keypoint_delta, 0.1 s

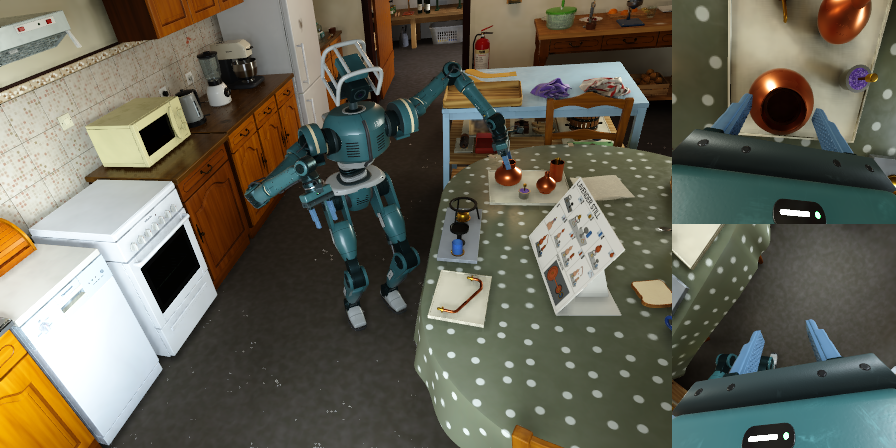R -158 877 1336, 22 93 -30, -81 0 -58, 60. L 658 1033 1882, 30 95 -12, -34 -1 -94, 84. Base. Camera 1146, -8 56 83, 99 14 0

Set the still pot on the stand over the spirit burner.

R500500500 L500507500500500500500500501 B500500500
